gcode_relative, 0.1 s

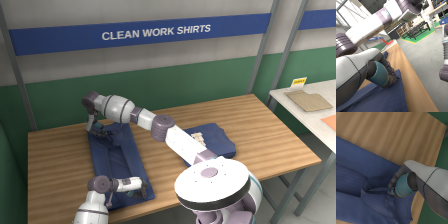R 933 -346 57, -49 -42 -76, 58 49 -65, 0, tips 22 50 154, 30 66 155, 6 62 154. L 503 -119 41, -27 -37 -89, 53 71 -45, 0, tips 21 -47 153, 29 -65 156, 5 -60 153. Base. Camera 49 607 1262, 34 -70 -62, -87 -49 8

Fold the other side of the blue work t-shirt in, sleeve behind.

T1 G91 G1 X0.0 Y0.0 Z0.0 A0.0 B0.0 C0.0 S0.4
T1 M100 (thumb) -1.0 -9.0 4.0
T1 M100 (index) 0.6 7.0 3.1
T1 M100 (middle) -0.5 5.5 1.7
T2 M100 (thumb) -1.6 8.1 4.4
T2 M100 (index) 0.8 -7.1 3.6
T2 M100 (middle) 0.0 -5.3 1.5
